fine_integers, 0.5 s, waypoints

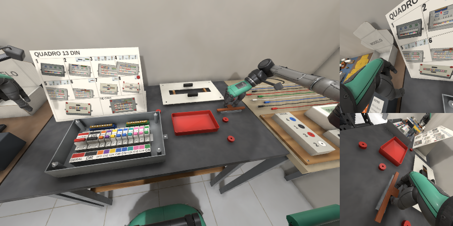R 539 -408 22, -1 0 -100, 0 100 0, 12, tips 15 28 124, 15 66 125, 7 43 69, -10 40 61, -21 40 55. L 524 437 150, 0 0 -100, -82 -58 0, 32, tips 15 -14 125, 15 -79 125, 6 -44 74, -10 -40 66, -21 -39 60. Base. Head -9 38. Camera 144 -13 426, 69 -12 -72, -15 -99 2
53858,-40796,2201,-26,-31356,69,1168,1450,2819,12419,1501,6640,12511,675,4332,6891,-994,4034,6131,-2079,4000,5505,52448,43714,15000,27890,-14454,21,3232,1518,-1394,12450,1481,-7895,12542,628,-4357,7433,-961,-4041,6576,-2146,-3899,5953,0,0,0,-1553,6649

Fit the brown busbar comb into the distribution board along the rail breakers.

53858,-40796,5201,-26,-31356,67,0,1557,3864,12158,1638,5677,12254,676,4332,6554,-991,4083,5785,-2088,4006,5239,52413,43746,15049,27888,-14454,22,3277,1520,-1403,12451,1483,-7912,12544,630,-4359,7364,-962,-4040,6585,-2140,-3910,5992,52,-37,7,-1539,6639
